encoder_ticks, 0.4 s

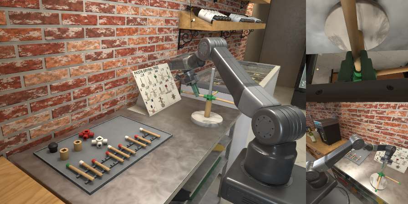R joints 32 71 32 -18 101 -37, 544 -453 157, -49 -5 -87, 10 -100 0, 11. Torso joints 539. Base. Camera 18 759 577, 54 -76 -35, -81 -59 5
2410,2860,2411,1843,3192,1628,11,539,0,0,2048

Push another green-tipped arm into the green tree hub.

2418,2840,2452,1841,3170,1628,0,539,0,0,2048
